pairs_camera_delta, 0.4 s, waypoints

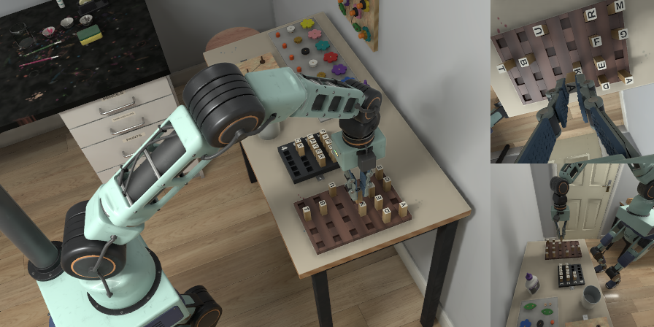R 256 59 1216, 16 63 76, 94 -33 7, 13. Base. Camera 1126, -17 -62 -76

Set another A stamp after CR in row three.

position x=-80 y=-88 z=+94 rotation rx=-0.1 ry=-0.1 rz=+0.1 grip=-6 | base forward=+0 left=+0 turn_left=+0.0
